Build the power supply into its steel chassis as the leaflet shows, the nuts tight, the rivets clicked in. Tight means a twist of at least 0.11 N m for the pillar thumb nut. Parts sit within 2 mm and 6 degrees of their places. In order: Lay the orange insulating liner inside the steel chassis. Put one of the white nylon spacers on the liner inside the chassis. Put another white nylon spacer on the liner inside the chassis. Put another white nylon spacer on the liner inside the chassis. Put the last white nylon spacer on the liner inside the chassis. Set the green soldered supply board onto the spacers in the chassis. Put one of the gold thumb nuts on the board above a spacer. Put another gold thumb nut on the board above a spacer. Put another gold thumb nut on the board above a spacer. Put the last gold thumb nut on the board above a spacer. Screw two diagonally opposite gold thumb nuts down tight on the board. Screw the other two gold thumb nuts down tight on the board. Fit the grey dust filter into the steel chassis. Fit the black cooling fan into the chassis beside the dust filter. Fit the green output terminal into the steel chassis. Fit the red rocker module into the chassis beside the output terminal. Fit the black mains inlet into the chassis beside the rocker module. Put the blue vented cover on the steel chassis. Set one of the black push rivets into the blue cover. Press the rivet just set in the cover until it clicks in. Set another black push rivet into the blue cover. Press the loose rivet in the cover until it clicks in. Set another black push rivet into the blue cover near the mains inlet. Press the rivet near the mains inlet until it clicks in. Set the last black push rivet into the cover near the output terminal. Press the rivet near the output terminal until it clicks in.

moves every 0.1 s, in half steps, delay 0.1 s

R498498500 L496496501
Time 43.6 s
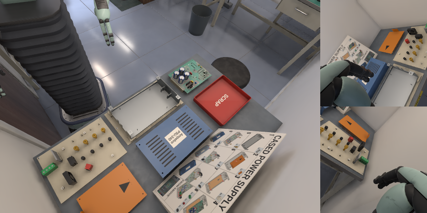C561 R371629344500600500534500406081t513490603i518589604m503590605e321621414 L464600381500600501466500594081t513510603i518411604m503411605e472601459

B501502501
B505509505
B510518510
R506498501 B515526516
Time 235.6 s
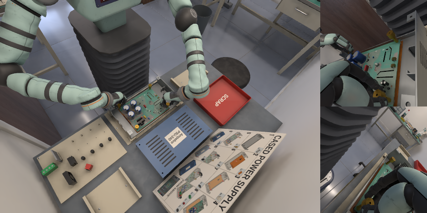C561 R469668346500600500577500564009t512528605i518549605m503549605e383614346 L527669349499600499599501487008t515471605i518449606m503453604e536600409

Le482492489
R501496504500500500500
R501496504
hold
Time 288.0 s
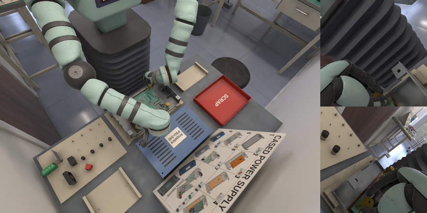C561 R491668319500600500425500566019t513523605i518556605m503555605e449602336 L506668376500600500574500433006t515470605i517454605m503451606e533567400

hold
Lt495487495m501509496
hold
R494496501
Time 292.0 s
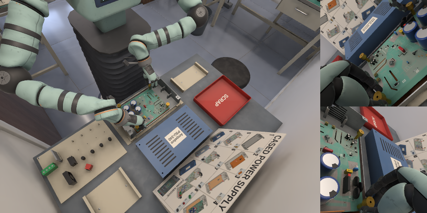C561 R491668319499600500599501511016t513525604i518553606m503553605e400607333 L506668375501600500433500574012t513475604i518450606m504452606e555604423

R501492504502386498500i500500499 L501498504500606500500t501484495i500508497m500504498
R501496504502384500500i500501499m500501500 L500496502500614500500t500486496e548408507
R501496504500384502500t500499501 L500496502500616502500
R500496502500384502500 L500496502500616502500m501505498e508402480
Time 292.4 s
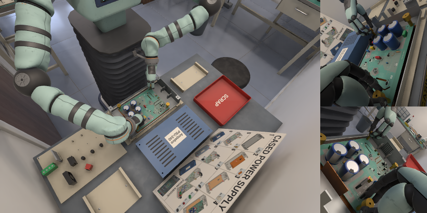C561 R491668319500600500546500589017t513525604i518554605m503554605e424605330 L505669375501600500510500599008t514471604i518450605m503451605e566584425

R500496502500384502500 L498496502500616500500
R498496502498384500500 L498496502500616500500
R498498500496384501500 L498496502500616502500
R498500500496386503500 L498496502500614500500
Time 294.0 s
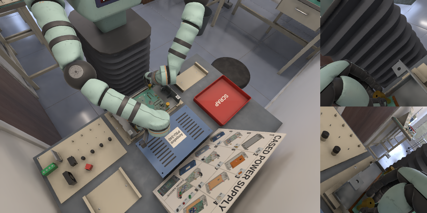C561 R491669319500600500425500566018t513524605i518555605m503555605e449602336 L506668375500600500574500433009t513472604i518450605m503451606e542573404

R499494504500502500500t500505500i500496500m500494500 L499496504500460500500t500501500i500499500m500499500e544510526
Rt499500500i499494500m500494500 L501494504500416500500t500502500i500498500m500498500
Ri500494500m500494500 L501492504500392500500t500502500i500497500m500497500
R501496504498504500500t500500499i500494499m501499499 L498494502500386500500t501503500i500496500m500496500
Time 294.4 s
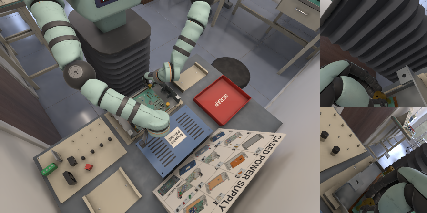C561 R491668319500600500426500567012t513526605i518550606m503550606e449602336 L506668375500600500595500469014t513475605i518448605m503449606e554572411

R499496504498540500500t500507498i500497498m501497498 L498496502498384500500i500497500m501496500
R498496502500582498500t501513496i499495497m501496497 L498496500498384502500i500499500
R498498502500606498500t501515496i499494497m500495498 L498496498500384502500t499500499m500498499
R498496502500614500500t501512497i499495498 L498498498500384500500e490488492
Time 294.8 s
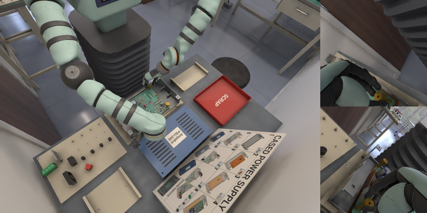C561 R491668319500600499459501591009t513527604i518549605m504549605e442603333 L505668375499600500584501554020t514477605i518445605m504445606e559565414

R497496505502614500500i499494498 L498498502500386500500t499500500i500500501e490512492
R499496504500612498500t502512497i499493498m500495498e393514485 L501498504500386498500i500499500
R499496504500614498500t503514495i499492497m501494497 L501498504500384498500e481548486
R499496504500614498500i499491497 L501500504502384498500e474560485
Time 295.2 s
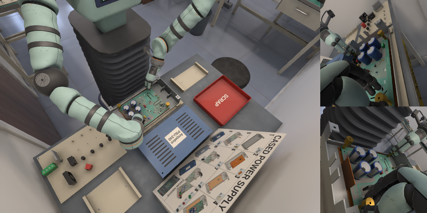C561 R491668319499600500534501594009t512528604i518549605m503549606e425605331 L505668375499600500523501597020t513477605i518445605m504444605e557568413

R500498502500614498500 L500500502500386498500e474580491
R498498502500614498500 L500504502500388498500e473596499
R499498504500612498500e435496509 L501504504500424498500
R501498506500608500500e455530528 L499500504500472498500
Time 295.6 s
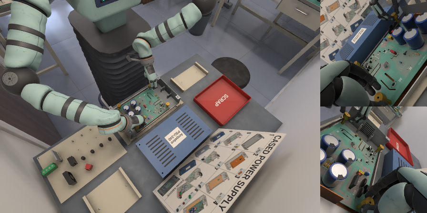C561 R491668319499600500597501523008t513529604i518550606m504549606e401605332 L506668375500600500435500576020t513477605i518445605m504444605e551587411

R501498506500608500500
R501498504498612498500e497578556 L500498502500500500500
R500496502498582498500
R500496502498536498500
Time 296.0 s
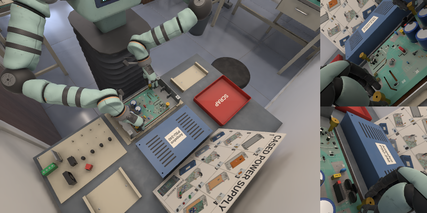C561 R491668320500600501588501453008t513528604i518549605m504549606e398616340 L505668375500600500431500573020t513477605i518445605m504444605e550587411

hold
hold
hold
hold
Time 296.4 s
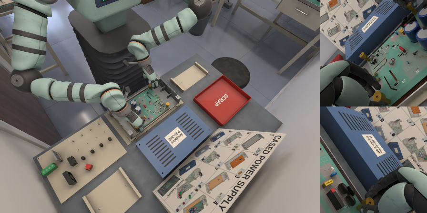C561 R491668319501600501579500439008t513528604i518549605m504549605e399620343 L505668375500600500431500573020t513477605i518445605m504444605e550587411

hold
R501496504
hold
R503496504
L503498504
hold
Rt501509498i500494498m500496499 Lt500495500i499502501m500503501
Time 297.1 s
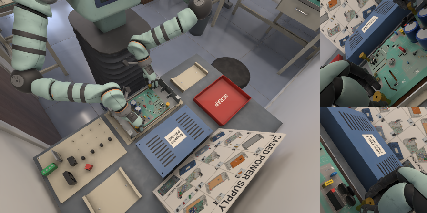C561 R491668319500600500580500439008t513528604i518549605m504549605e399620343 L506669375500600500431500573020t513477605i518445605m504444605e550587411

R503496505t500502500i500499500m500499500 L503496504t500494499i499504500m500504500
R505494505500484500500t500499500i500501500m500501500 Lt500494500m500505500
R504494507500440502500t501499500i500502500m500502500 L503498504t500499500i500506500m500506500
R501494506500402502500t501499499i500503499m500502499 L503498504500502500500m500505500
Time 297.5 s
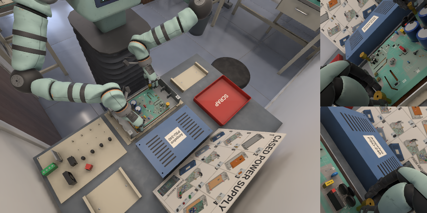C561 R492668320500600501586500449011t512526605i518549605m503550606e399615339 L506668375500600500431500573014t513474605i517448605m504448605e551587411

R498492500500392500500t500498499i500503500m500502499e513434453 Li500503500m500505500
R499492496500392498500t500496499i500504500m500503499e533464471 L500498502500512500500i500499499m500506499
R500494498502388500500t499497500e556488483 L500498502500552500500
R500494502502386500500t500498500 L501498504500592500500t500494498i500504499m500500499
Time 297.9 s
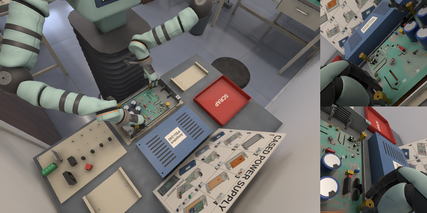C561 R492668320499600500599501517016t513524604i518552605m503553605e402607333 L506668375500600500434500576012t513476605i518450606m504453606e551586412

R503494504502384500500t500501500i500502500m500502500 L501496504498610500500t500488497i500508499m500501499e546446525
R502494502500382500500t500501500 L499496504498614500500t500485495i500511497m500503498
R500494502500384500500 L499496504500616500500t500484495m500505498e518432507
R498496502500384500500 L501496504500616500500i499510496
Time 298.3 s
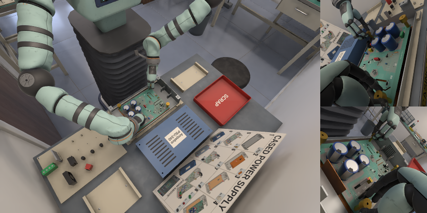C561 R492668320500600500550500587020t513523604i518555605m503555605e421606331 L506669375501600500505500600009t514473605i518451606m503453605e560576416

R498496500500384502500 L501496504500616500500
R498494502498384502500 L501496506500616500500t500486496i498510496
R500498502498384500500 L503496505500616500500
R500500502498394502500 L503496505502616500500
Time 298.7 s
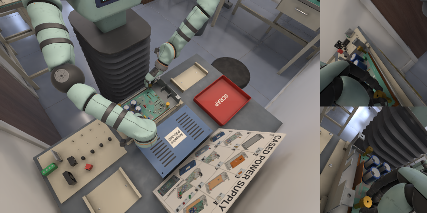C561 R492668319501600500456500590020t513523604i518555605m503556605e447602335 L506669375500600499586500551008t514472604i518450606m503454605e559567415

R498498502498436502500 L503496505502616500500
L503498504500616500500
R499496504498496500500 L501498504500614500500t500489496i500513495m501507496e441534463
L503496504500602498500
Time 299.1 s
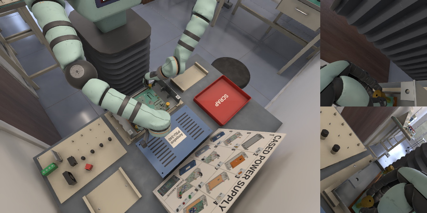C561 R492668319500600501425500566020t513523604i518556605m503556605e450602337 L506669375499600500597501475008t513471604i517449606m503452606e551570409

L503496504500560498500
Le487510495
L503496505500502500500
Lt503488496i498511496m501507497
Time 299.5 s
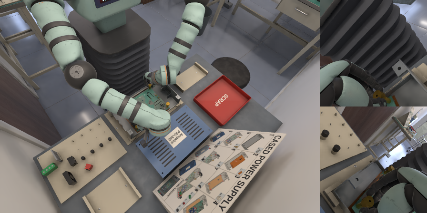C561 R492668319500600500425500566020t513523604i518556605m503556605e451602337 L506669375500600500574500433008t512472604i519451605m503452605e543574405

L503496504
R498496502t500502500i500497500m500497500 Lt503491498i499507498m501505498
R496496503t500504500i500495500m500495500 Lt501497499i500502499m500502499
R496496503500502500500 L503496504500486500500t500501500i501500500m500499500
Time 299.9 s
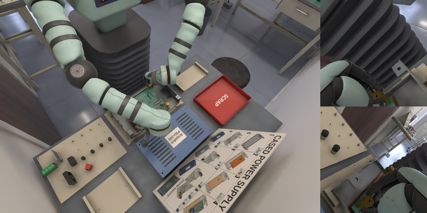C561 R492668319500600500425500566019t513523604i518555605m503555605e451602337 L506669376499600500574501432008t512472604i518451605m503452605e543574405

Ri500495500m500495500 L503494504500444500500t500501500i500499500m500499500
R499496504500502500500t500503501i500501500m500495500 L501492504500404500500t500502500i500499500m500499500
Rm500499500 L501492504500386500500t500503500i500498499m500498499
R501496504500512500500t500499500i500497499 L500494502500384500500t500504500i500496499m500495499
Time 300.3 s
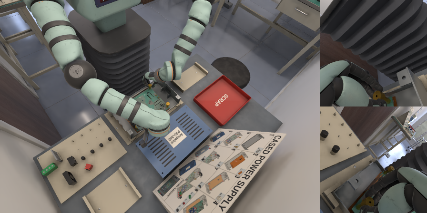C561 R491668319500600500426500567012t513527605i518552606m503549606e450602337 L506668376500600500597500475013t511474605i519449606m503448607e555571412

R498498502500552500500t500504498i499492498m500499499 L498496500500382502500t501503500i499495499
R496498503500592500500t500509496i499489497m500497498 L496494499498380502500t501501500m501497499
R496496503500610500500t501512496i499489497m500496498 L496494499500382502500i498497500m501499499
R496496503500612500500t502512496 L496496499500384500500i499499501m501500500
